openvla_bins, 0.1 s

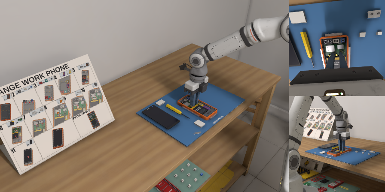R 225 27 1255, 0 82 57, 71 -40 57, 15. Camera 775, 0 -82 -58

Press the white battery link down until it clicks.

128 128 128 128 128 128 34
